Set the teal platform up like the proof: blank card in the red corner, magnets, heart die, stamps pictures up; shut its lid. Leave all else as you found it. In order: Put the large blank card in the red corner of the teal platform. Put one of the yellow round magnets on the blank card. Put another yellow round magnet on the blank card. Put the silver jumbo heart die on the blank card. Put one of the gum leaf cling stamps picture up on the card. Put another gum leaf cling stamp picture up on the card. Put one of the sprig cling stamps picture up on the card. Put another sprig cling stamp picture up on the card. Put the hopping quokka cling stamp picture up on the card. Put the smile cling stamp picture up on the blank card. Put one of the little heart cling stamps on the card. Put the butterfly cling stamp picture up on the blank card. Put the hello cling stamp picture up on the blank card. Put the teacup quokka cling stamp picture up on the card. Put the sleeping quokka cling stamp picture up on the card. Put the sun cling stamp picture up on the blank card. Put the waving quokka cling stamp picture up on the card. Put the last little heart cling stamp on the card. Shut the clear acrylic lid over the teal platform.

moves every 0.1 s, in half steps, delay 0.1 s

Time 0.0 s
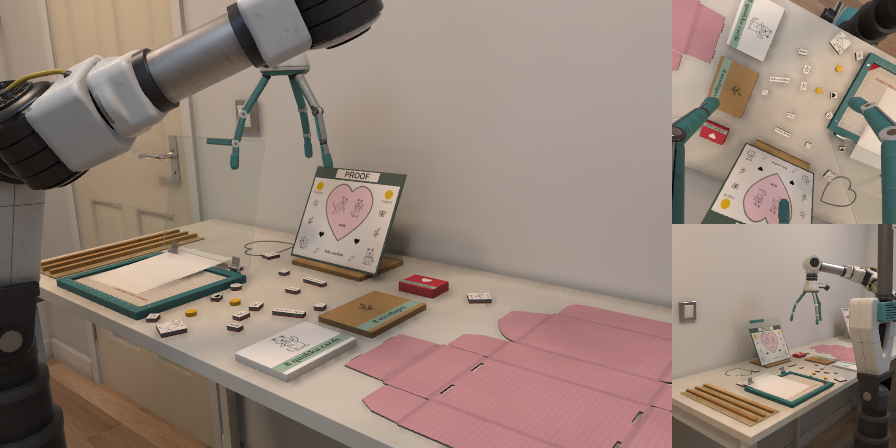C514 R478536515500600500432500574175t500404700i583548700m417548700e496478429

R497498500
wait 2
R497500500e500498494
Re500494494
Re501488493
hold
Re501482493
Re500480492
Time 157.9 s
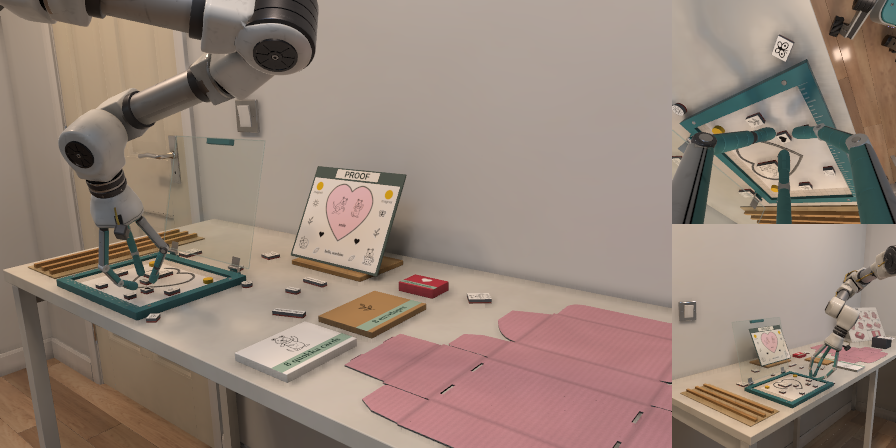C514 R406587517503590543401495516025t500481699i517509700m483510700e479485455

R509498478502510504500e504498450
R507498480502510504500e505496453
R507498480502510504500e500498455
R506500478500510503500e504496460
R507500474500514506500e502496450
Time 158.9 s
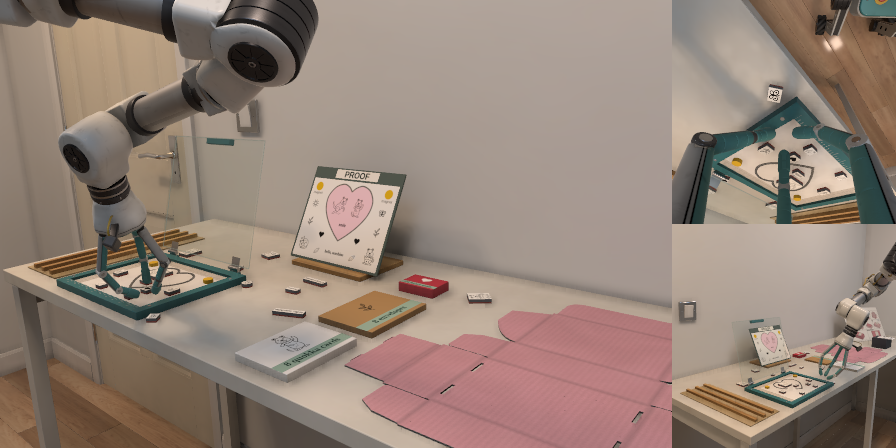C514 R412588503503590544409484538025t500481699i517509700m483510700e476488422

R519500452500524508500e403556300
R515498457500522508500e381562307
R512498465502518507500e384552345
R506498478e420530404
hold
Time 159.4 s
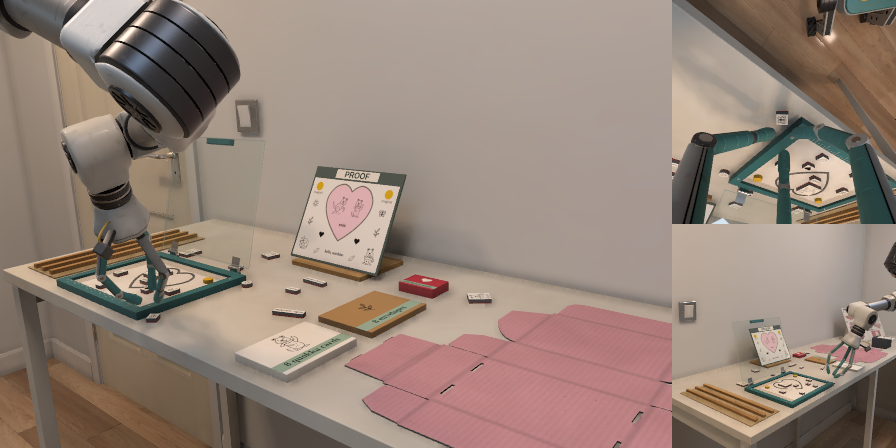C514 R416588495503590544417478551025t500481699i517509700m483510700e455499388

hold
R499500501
hold
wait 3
R497500503
hold
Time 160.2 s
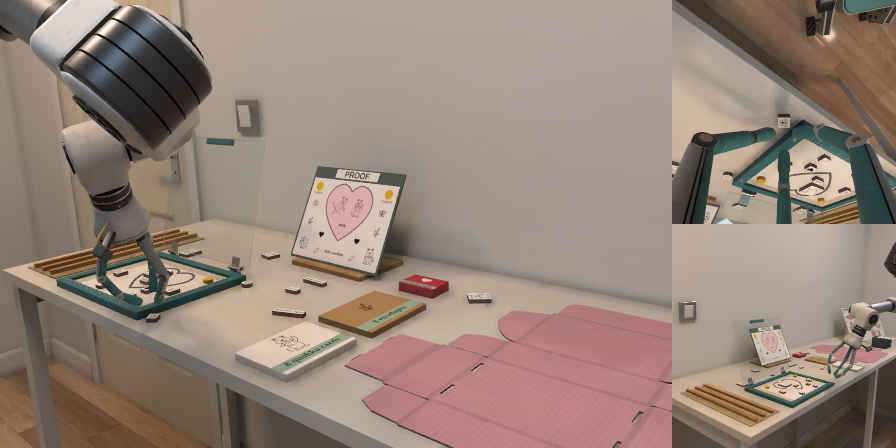C514 R416588494503590544417478551025t500481699i517509700m483510700e453500386

hold
hold
R496498502
Re482510487
Re453530468
Re427546453
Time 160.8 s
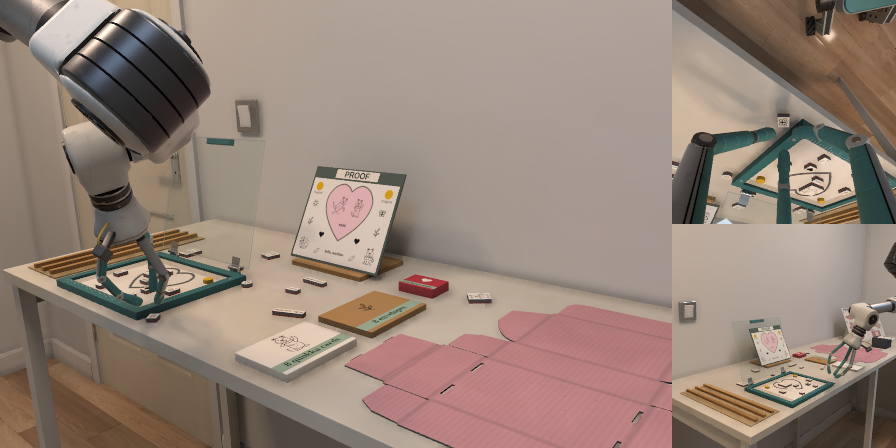C514 R416588495503590544417478551025t500481699i517509700m483510700e451502385

Re411554449
Re404556454
Re399558460
Re395558467
Re391558475
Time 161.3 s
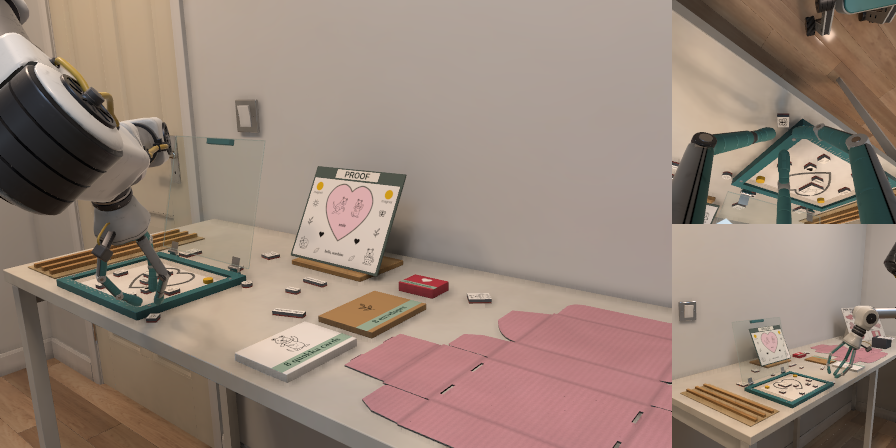C514 R416588495503590544417478551025t500481699i517509700m483510700e435511377

Re389558483
Re386556489
Re406546496
hold
R499500501
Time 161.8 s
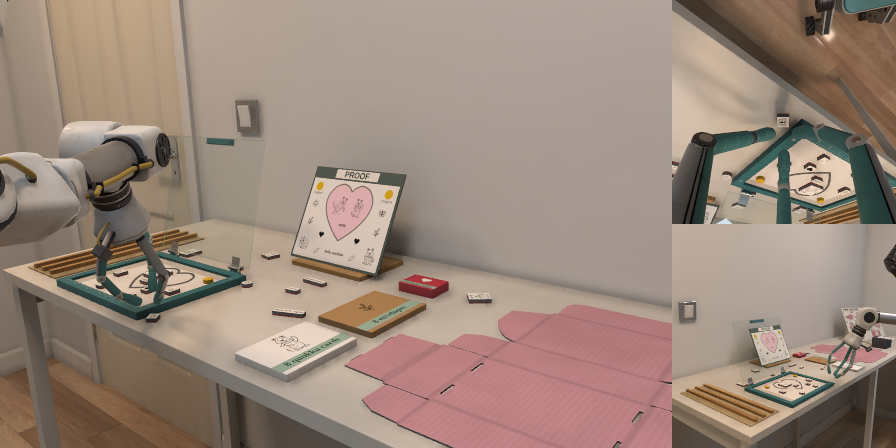C514 R415588495503590544417478551025t500481699i517509700m483510700e412523373

hold
hold
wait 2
R499498501497490495500t500499501i501501500m499501500
R499496501494478489500
R499496504488454481500t500499500
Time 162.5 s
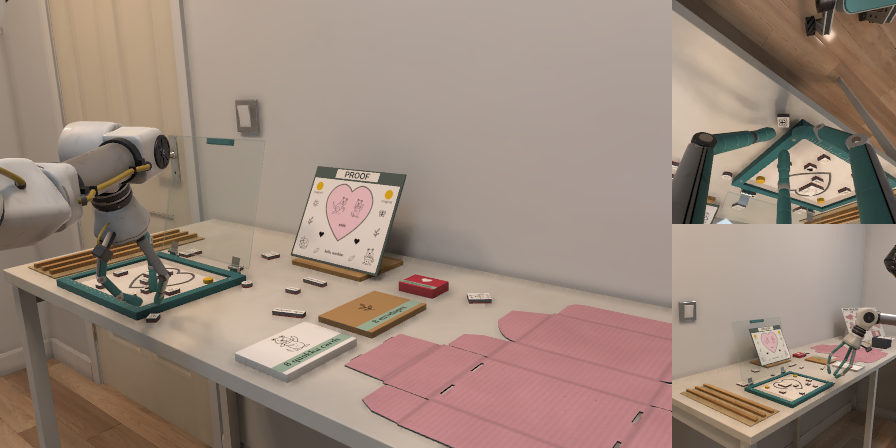C514 R416588495504590543416479550027t500480700i517510700m483510700e411524374

R497494506482432473500
R498494509477410466500e661468572
R499494510474398463500e679456594
R499494510473390465500e682444612
R499496510471386469500e671436627
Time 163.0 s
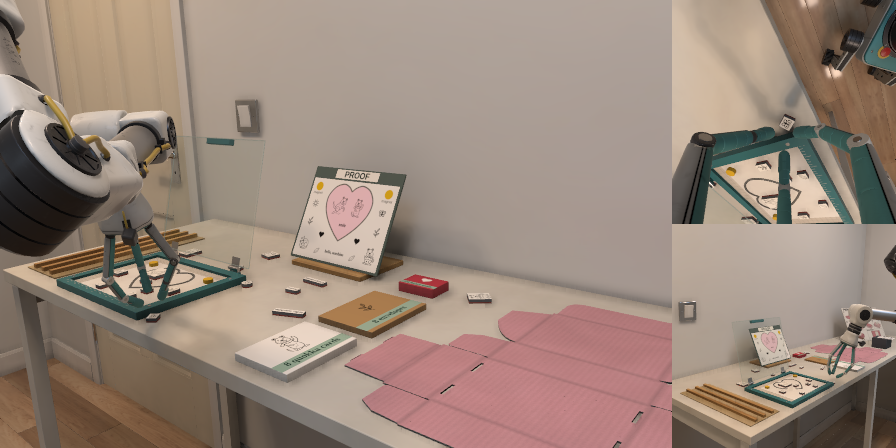C514 R416588495503594534400500507028t500480700i518510700m483510700e434520383

R498496509472384472500e653428635
R499500507472382477500e635420640
R498502509472380480500
R499504507472382486500
R498504509474388490500
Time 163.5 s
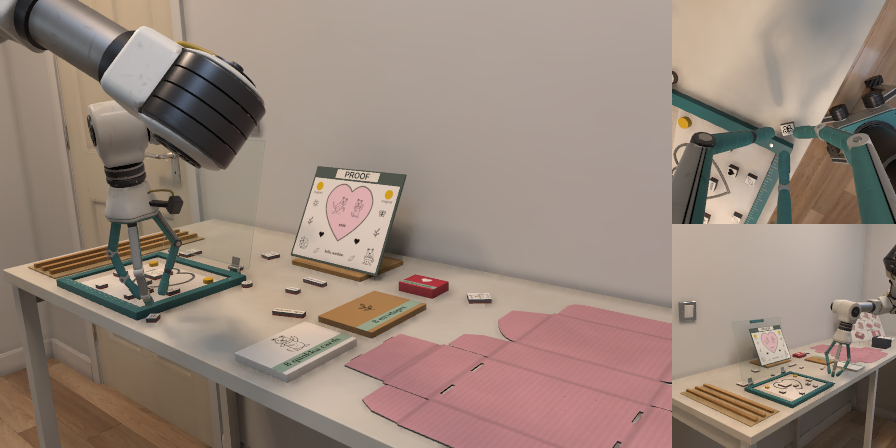C514 R416588495501599514436511424028t500480700i518510700m483511700e469503417

R499504507478400494500
R497502506483420498500e540436590
R497500503489444501500
R497500500492468500500
R496500499497486500500
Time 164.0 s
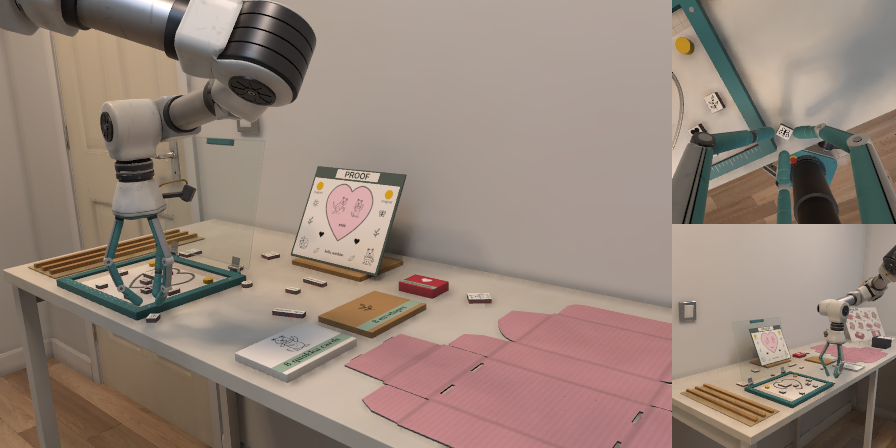C514 R416589496500600501491501400028t500480700i518510700m483511700e477492436

hold
R497498500
hold
R497498500
R496504499
R496512499500504500500
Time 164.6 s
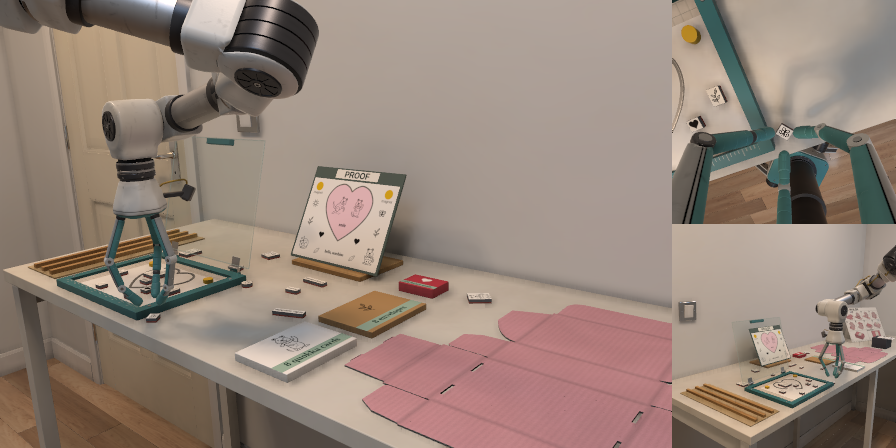C514 R416589496500600500495500400028t500480700i518510700m483511700e477491437

R496522499
R496528499500506500500
R496532499
R496530499500504500500
R497524500
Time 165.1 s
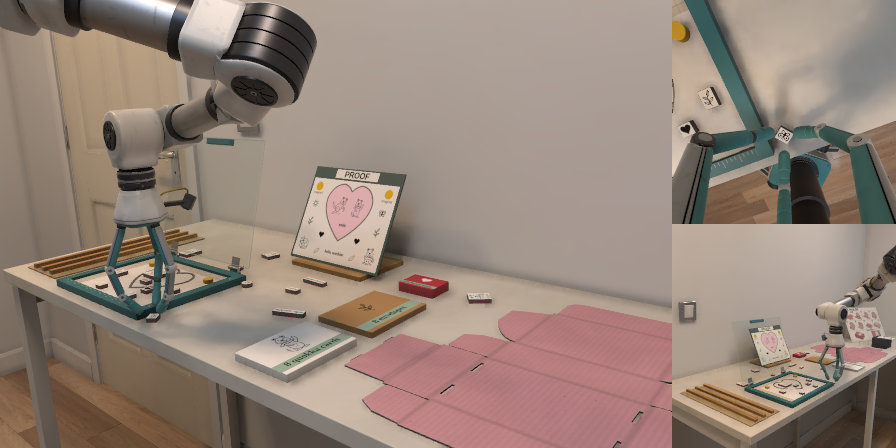C514 R416594496500600500492500400028t500480700i518510700m483511700e476495436

hold
hold
R497500497
hold
hold
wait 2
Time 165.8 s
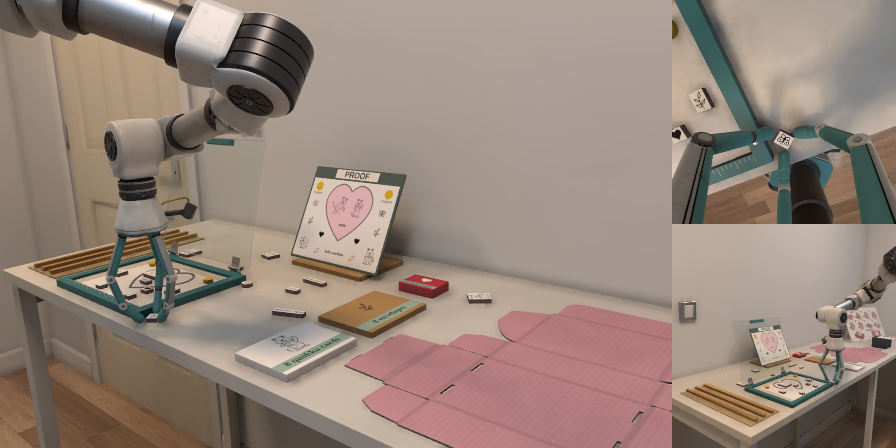C514 R416597495500600500491500400028t500480699i518510700m483511700e475497436

hold
R499498499
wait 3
Rt500503500i497498500m503498500
R496500499t500505500i495497500m505497500
Rt500505500i495497500m505497500
Rt500505500i494497500m505497500
Rt500503499i494497498m505497498
R499498499t500505497i491495496m508495496
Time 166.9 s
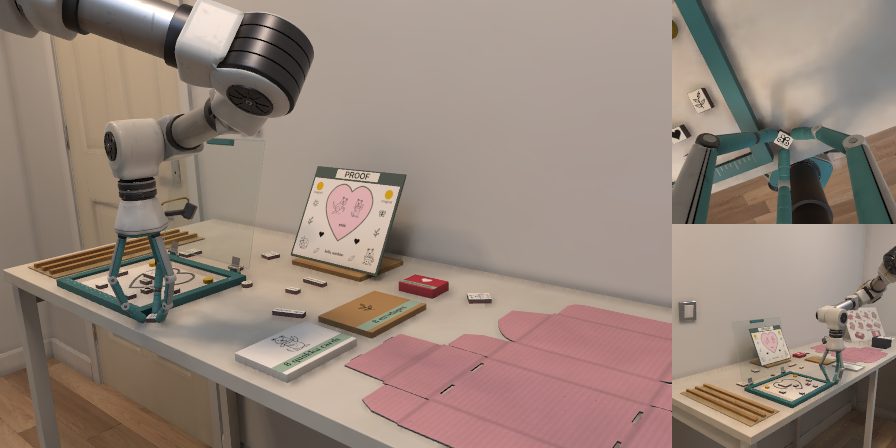C514 R416597496500600500491500400019t500484700i514508701m486508701e475497436

R499484499t500505498
R499466501500504500500i492496497m507496497
R499436510500520500500m507497498
R501420523500544500500
R506430541500574500500e496512496
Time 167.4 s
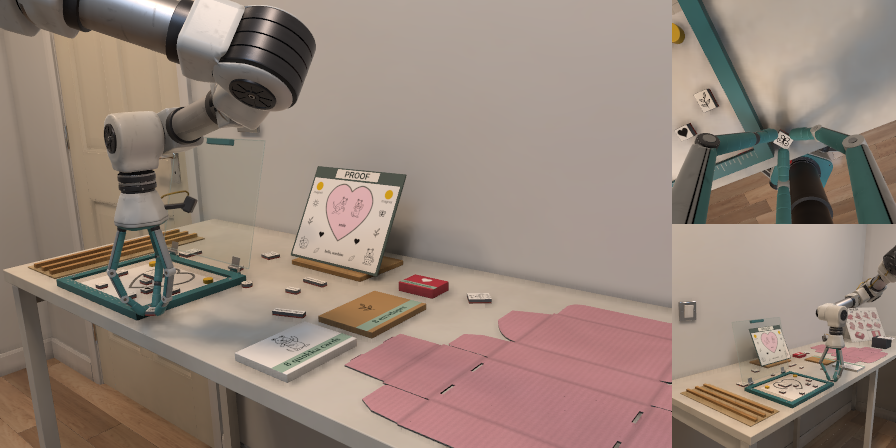C514 R416591496500600500486500401018t500484699i513507700m486507699e476494436

R510454552500598500500
R512478562500614500500
R512490565500620500500
R512496567500622500500
R513498566500622500500
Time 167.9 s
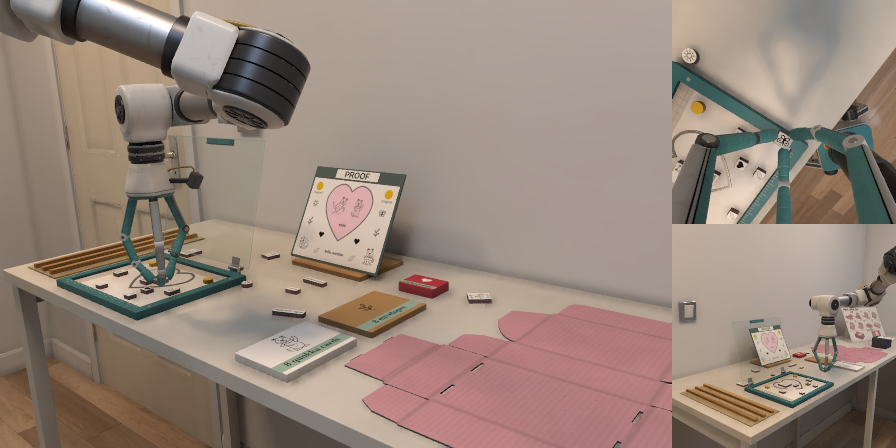C514 R419583507499600500424500435018t500485699i513507700m486507699e472506437

R513500566499622499500
R512498565500622497500
R511498566501622499500e464556537
R512498565501620499500e470544540
R513504560501614499500e468542536
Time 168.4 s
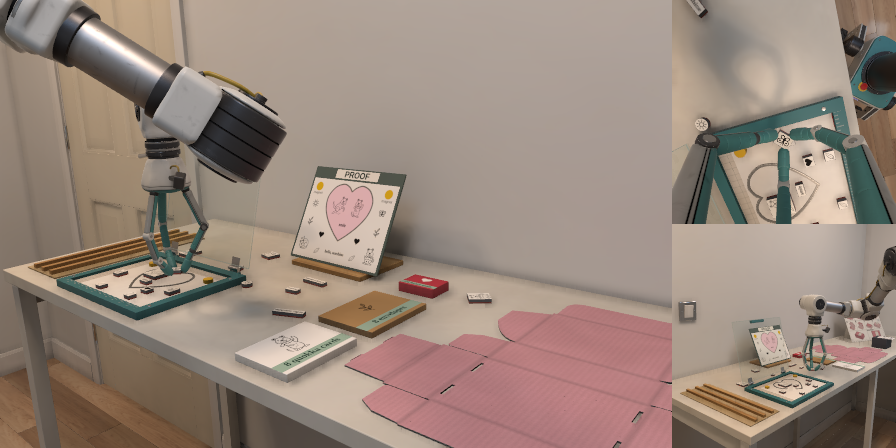C514 R422583521500600500401500516018t500485699i513507700m486507699e463520444

R511514553500600500500
R505526537500572500500
R501532520500544500500i493497497m508498497
R500526506
R500514500
